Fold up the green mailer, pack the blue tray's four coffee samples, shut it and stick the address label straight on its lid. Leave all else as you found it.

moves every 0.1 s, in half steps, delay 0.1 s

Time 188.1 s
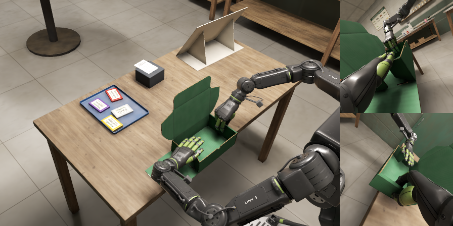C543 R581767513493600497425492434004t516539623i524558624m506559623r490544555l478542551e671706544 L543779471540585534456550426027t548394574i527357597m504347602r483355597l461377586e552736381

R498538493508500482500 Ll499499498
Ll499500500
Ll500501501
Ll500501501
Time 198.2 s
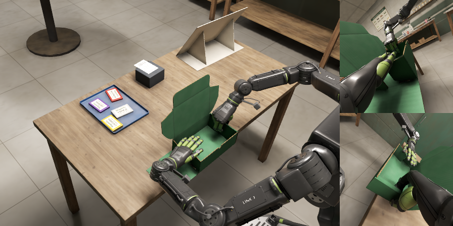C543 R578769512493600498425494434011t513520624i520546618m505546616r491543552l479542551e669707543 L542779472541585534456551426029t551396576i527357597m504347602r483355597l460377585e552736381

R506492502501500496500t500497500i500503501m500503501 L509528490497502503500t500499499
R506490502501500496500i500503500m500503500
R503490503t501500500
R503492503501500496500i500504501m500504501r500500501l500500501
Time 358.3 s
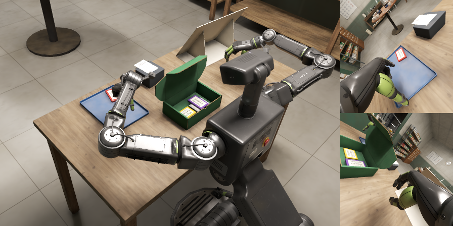C543 R600739609467594504406467510030t515524625i524569625m506570625r490540567l479539560e689705553 L466749538501600500554499416072t515513623i515394623m506457574r490460566l479461559e464712440

L455502597
L456500599502504501500
L458496602502506501500
L458498600
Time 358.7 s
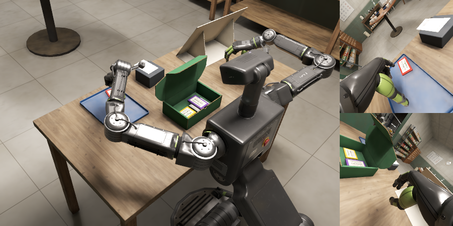C543 R600739609467594504406467510030t515524625i524569625m506570625r490540567l479539560e689705553 L455750559501600499551499414072t515513623i515394623m506457574r490460566l479461559e467713459

L463508591504504501500
L470524575504504501500
L484552545e527522555
L495572522e510530522
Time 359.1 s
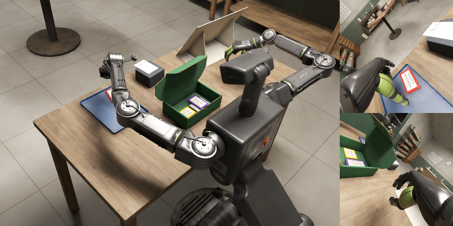C543 R600739609467594504406467510030t515524625i524569625m506570625r490540567l479539560e689705553 L447754576501600500548499412072t515513623i515394623m506457574r490460566l479461559e476715480

L500550506
L502516501
hold
hold
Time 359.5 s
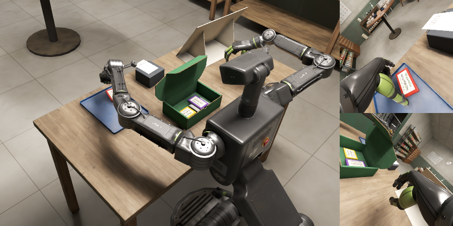C543 R600739609467594504406467510030t515524625i524569625m506570625r490540567l479539560e689705553 L446763578500600500548500413072t515513623i515394623m506457574r490460566l479461559e477719482

hold
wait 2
L503498499
hold
hold
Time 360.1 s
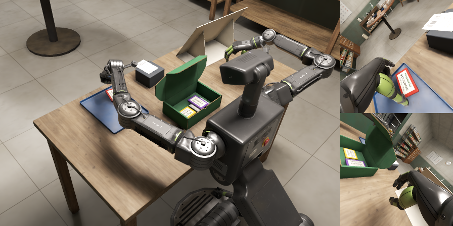C543 R600739609467594504406467510030t515524625i524569625m506570625r490540567l479539560e689705553 L447763578500600500548500413072t515513623i515394623m506457574r490460566l479461559e477719482

hold
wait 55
L494510506503500503500t500499500i500501500
L488522517509502505500
L486530523511502506500
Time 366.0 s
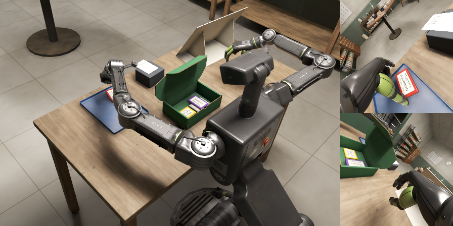C543 R600739609467594504406467510030t515524625i524569625m506570625r490540567l479539560e689705553 L446764579499600501548501413071t515512623i515394623m506457574r490460566l479461559e477720482

L487528521511502506500
L494522513
L497518503
L498514499
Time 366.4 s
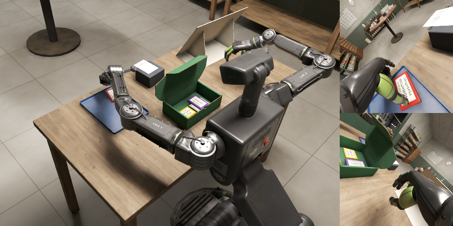C543 R600739609467594504406467510030t515524625i524569625m506570625r490540567l479539560e689705553 L444771583496600507547508412071t515511623i515395623m506457574r490460566l479461559e479725485

L499514497
L501508496
Li500500501
L500508492
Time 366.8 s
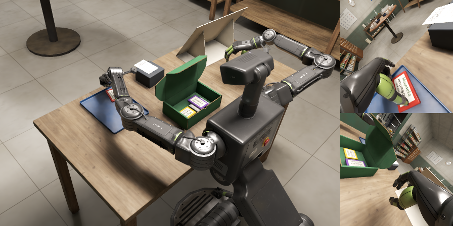C543 R600739609467594504406467510030t515524625i524569625m506570625r490540567l479539560e689705553 L444773584496600508547509412071t514512623i515395623m506457574r490460566l479461559e479726485

L504506489
L505506485t501500500
L505506485t501500500
hold
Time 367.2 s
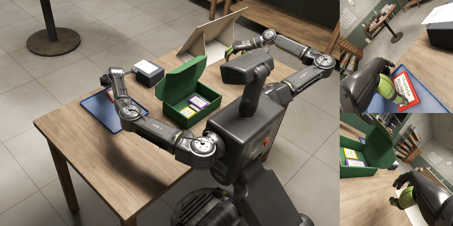C543 R600739609467594504406467510030t515524625i524569625m506570625r490540567l479539560e689705553 L445773582496600507547508412071t514512623i515395624m506457574r490460566l479461559e478726483

L500504494t501500500
L502496494500500500500
L504488489498500499500t501499500
L509492478493500496500t501498500
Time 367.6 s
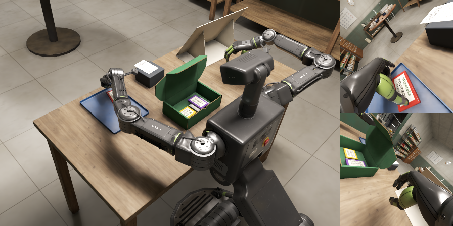C543 R600739609467594504406467510030t515524625i524569625m506570625r490540567l479539560e689705553 L445773581496600507547508412071t515512623i515395624m506457574r490460566l479461559e476726482

L513500471488500492500t500500501
L510510480491500495500
L504514493t499501500
L501520496
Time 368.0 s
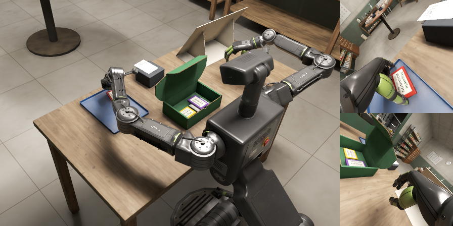C543 R600739609467594504406467510030t515524625i524569625m506570625r490540567l479539560e689705553 L448773577500600500547500412070t516511623i515395624m506457574r490460566l479461559e475725480

L501518498
L499510497
hold
hold
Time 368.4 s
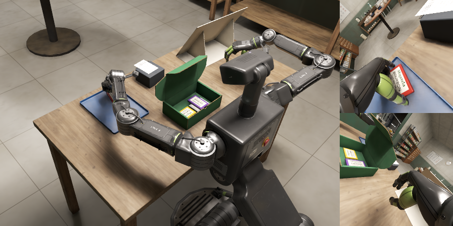C543 R600739609467594504406467510030t515524625i524569625m506570625r490540567l479539560e689705553 L448777577500600500547500412071t515512623i515395624m506457574r490460566l479461559e475727480

hold
hold
hold
hold
L499500497
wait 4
Lt500498500i501499500
Lt500496500
Lt500495501
Lt500496501
hold
Li499501500
hold
hold
